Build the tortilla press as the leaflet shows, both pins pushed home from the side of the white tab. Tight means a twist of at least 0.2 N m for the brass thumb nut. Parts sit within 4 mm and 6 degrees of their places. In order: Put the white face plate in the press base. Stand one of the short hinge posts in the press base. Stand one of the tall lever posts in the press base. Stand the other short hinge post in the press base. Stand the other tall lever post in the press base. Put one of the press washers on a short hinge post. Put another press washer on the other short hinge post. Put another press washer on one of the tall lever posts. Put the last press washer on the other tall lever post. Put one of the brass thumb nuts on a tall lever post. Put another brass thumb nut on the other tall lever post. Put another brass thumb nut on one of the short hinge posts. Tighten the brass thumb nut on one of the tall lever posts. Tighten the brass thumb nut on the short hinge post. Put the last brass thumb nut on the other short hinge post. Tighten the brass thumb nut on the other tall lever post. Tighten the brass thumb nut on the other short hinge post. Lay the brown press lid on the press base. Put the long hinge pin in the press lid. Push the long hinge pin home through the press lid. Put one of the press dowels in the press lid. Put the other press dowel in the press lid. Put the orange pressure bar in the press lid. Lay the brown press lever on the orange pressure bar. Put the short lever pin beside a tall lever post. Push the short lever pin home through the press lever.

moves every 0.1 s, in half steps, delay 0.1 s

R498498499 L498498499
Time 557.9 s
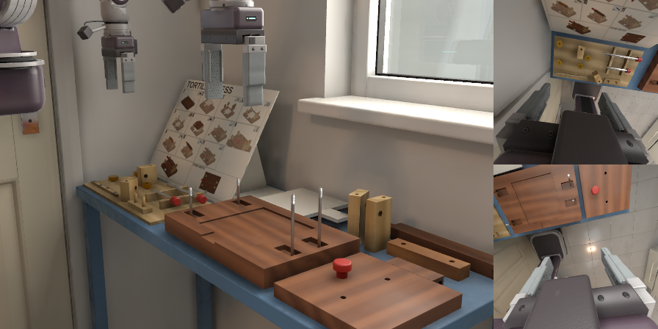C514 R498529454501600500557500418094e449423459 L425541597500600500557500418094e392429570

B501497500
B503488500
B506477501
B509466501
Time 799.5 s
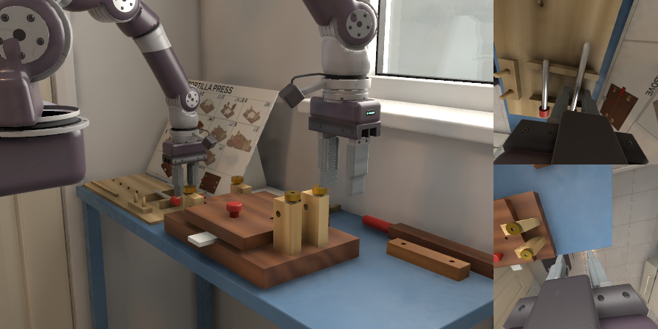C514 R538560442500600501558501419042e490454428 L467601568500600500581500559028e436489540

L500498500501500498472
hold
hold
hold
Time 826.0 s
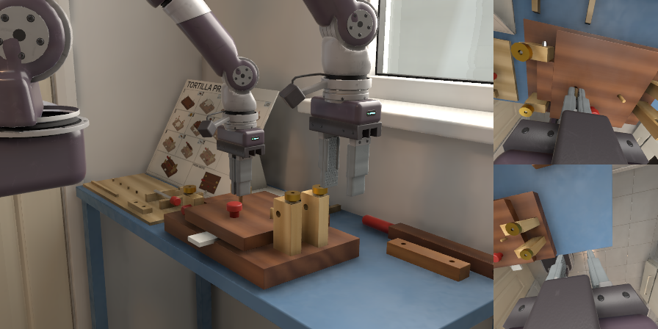C514 R538560442500600501558501419042e490454428 L501583511500600500559499419007e451478502

L496510499
L498508499
L497508501
L497510501
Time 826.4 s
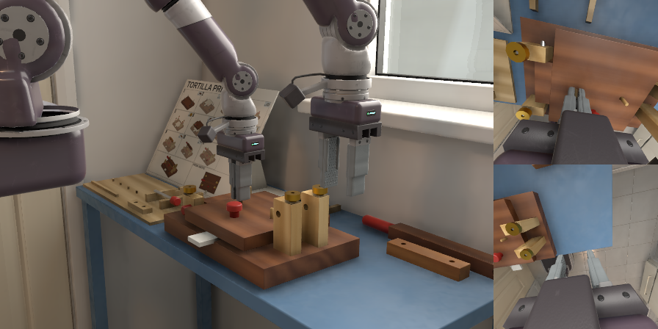C514 R538560442500600501558501419042e490454428 L501586511501600500559499419007e452480502

L497510501
L498506499
L497498501
hold
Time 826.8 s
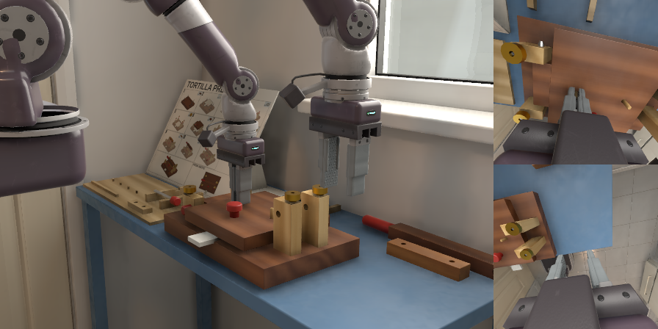C514 R538560442500600501558501419042e491454428 L501588511501600500559500419007e452481502

hold
L498498499
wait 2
L497498501500500500511
hold
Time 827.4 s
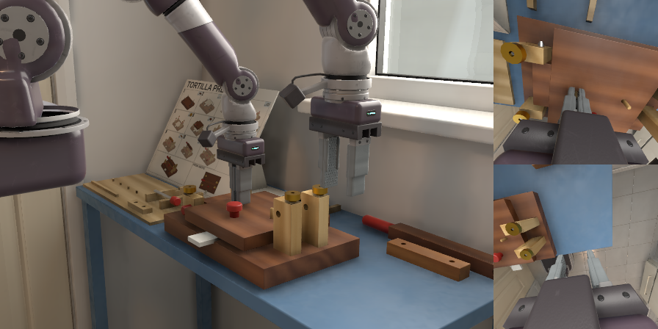C514 R538560442500600501558501419042e490454428 L501588511501600500559499419007e452481502

hold
hold
hold
L496488499
L496474500
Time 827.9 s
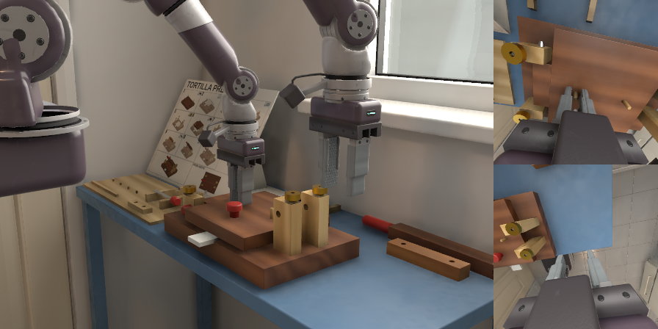C514 R538560442500600501558501419042e490454428 L500587511500600500559500419018e452480502

L487466512
L474462528
L453464550
L433470573
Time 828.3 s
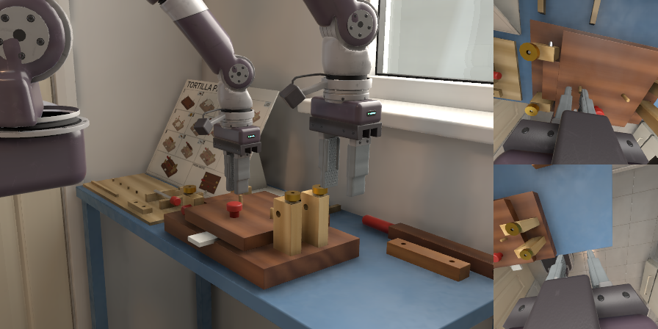C514 R538560442500600501558501419042e490454428 L497580515501600500559499419018e447472506

L421472587
L412470593
L412470593501500503500
L414472593
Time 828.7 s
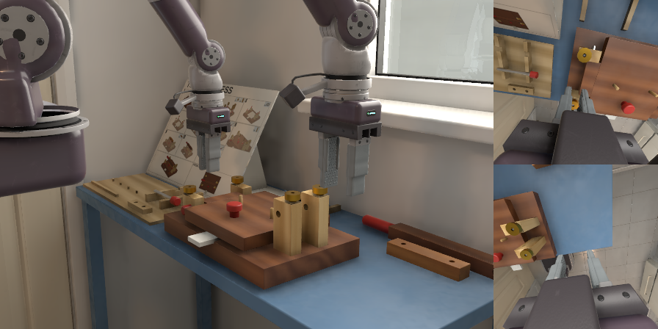C514 R538560442500600501558501419042e491454428 L479574534501600499559499419018e436463517

L414472595
L411470596
L412470594501502503500
L412470594
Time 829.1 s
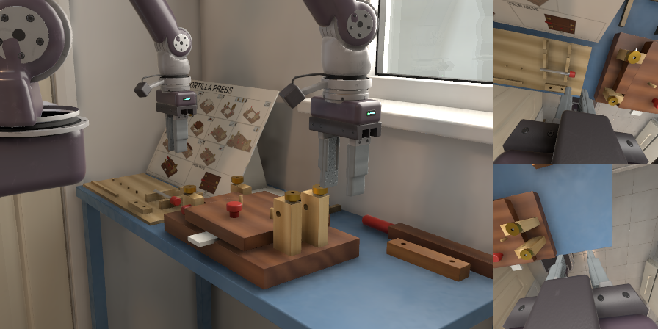C514 R538560442500600501558501419042e491454428 L461567554501600500558499419018e424457527

L419474587501500503500
L432478575
L449482555
L465488536
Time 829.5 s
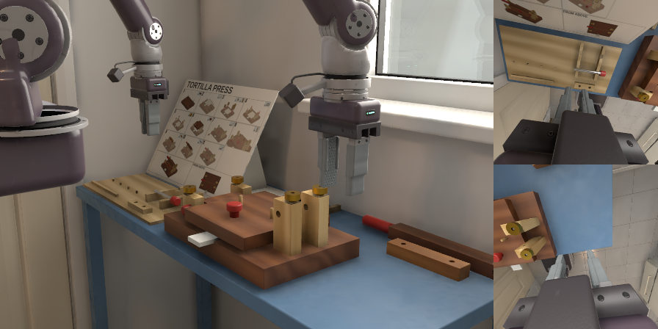C514 R538560442500600501558501419042e491454428 L445562572501600500558499419018e415455534

L482492519
hold
L497498501
hold
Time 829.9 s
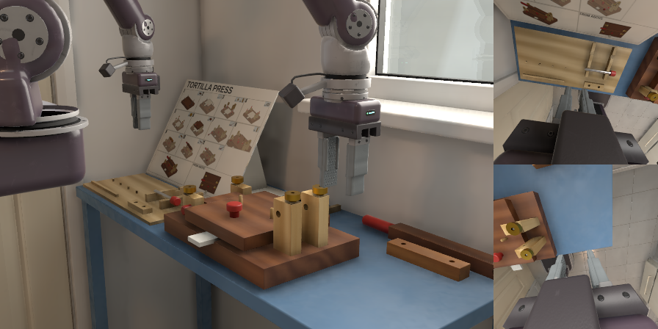C514 R538560442500600501558501419042e491454428 L441561576500600500558500419018e413455535

hold
B504496500
B514487500
B525477499
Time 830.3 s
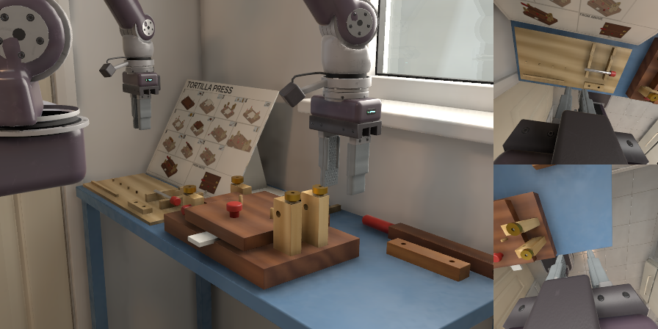C514 R540559442501600501558500419042e494454428 L443561575500600500558500419018e417455535

B533469499
B538465499
B537466499
B530472499
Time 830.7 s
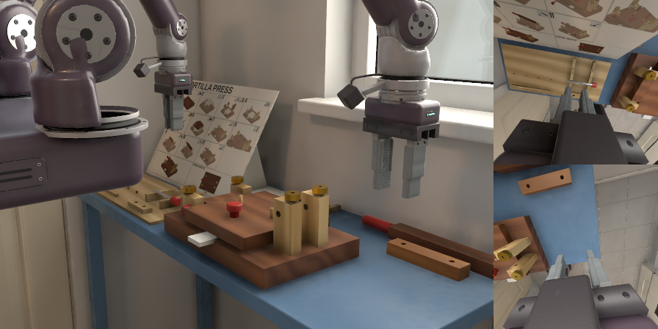C514 R563561438500600501558501418042e515454425 L467561572499600500558501418018e438455533

B520481500
B509492500
hold
hold
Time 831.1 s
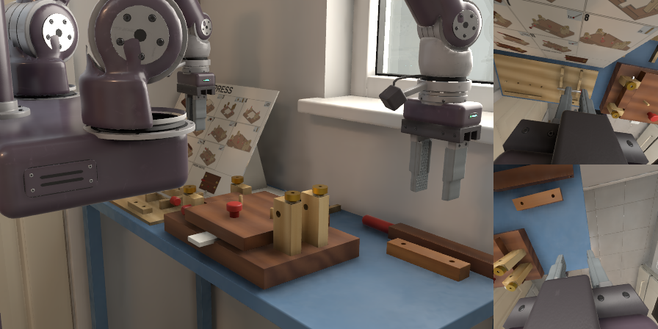C514 R569560437500600501558501418042e521453424 L473561571500600500558500418018e445455531

hold
hold
hold
hold
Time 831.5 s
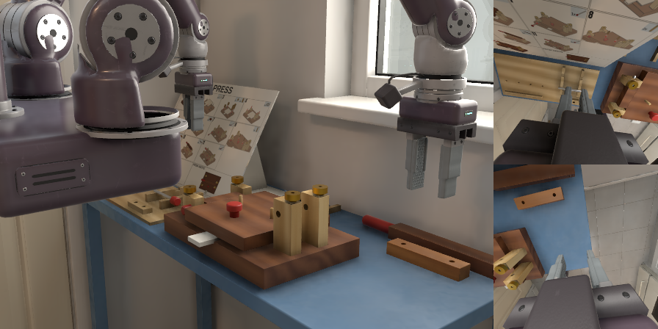C514 R570561438500600501558501418042e522454424 L474561572500600500558500418018e445455532

hold
hold
hold
R505508510500486500500
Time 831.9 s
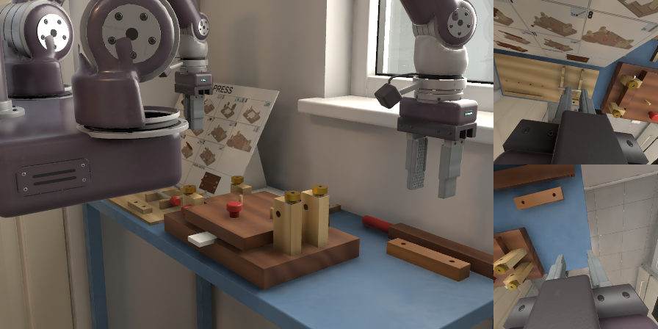C514 R569560438500600501558501418042e522454424 L473561572500600500558500418018e445455532

R510518525500470500503
R518534543500446500500
R524548561500424500500
R528558577501408498500
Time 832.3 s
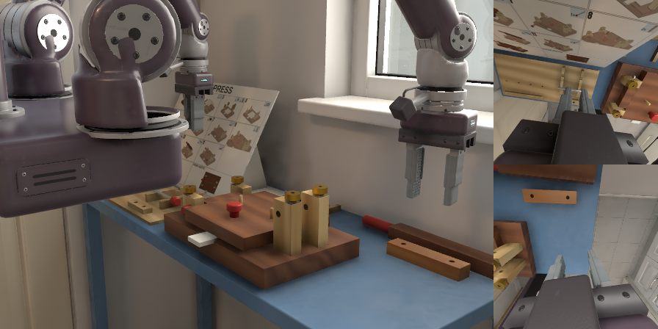C514 R573568447499600500585501447045e527462430 L473561572500600500558500418018e445455532

R533564586503396499505
R535568588503392499500
R535568588503392499500
R531564576501406498500
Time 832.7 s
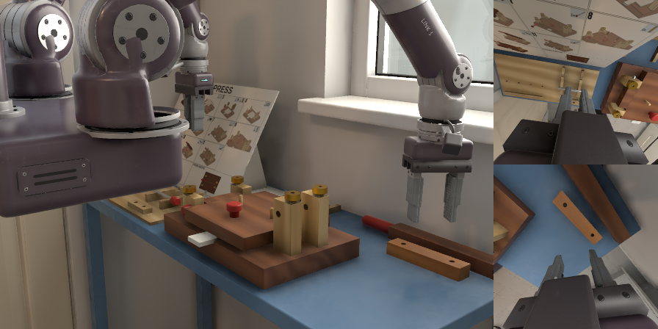C514 R580583466498600500597502524050e534481442 L473561572500600500558500418018e445455531

R525562563503422497500
R513548537503454497500
R504534512501484496500
R501518503501496496500
